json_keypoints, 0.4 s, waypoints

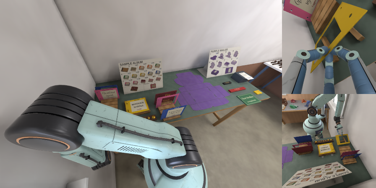R 386 167 78, 77 -33 -54, -50 21 -84, 0, tips 0 -10 146, 7 4 146, -5 4 147. Base. Head -43 50. Camera 27 157 731, 47 -45 -76, -69 -73 0
{"arm": {"points": [293.4, 206.8, 142.2, 391.3, 164.8, 86.0, 381.4, 169.0, 69.1], "thumb": [0.0, -9.9, 146.3], "index": [6.5, 4.1, 146.3], "middle": [-5.3, 3.5, 146.8]}, "base": [0.0, 0.0, 0.000], "head": [-0.757, 0.865]}

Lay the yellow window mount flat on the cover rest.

{"arm": {"points": [284.8, 210.5, 108.1, 382.6, 168.5, 51.7, 372.7, 172.7, 34.9], "thumb": [0.0, -3.7, 143.4], "index": [-0.5, 0.0, 142.3], "middle": [2.7, -1.5, 141.8]}, "head": [-0.755, 0.865]}
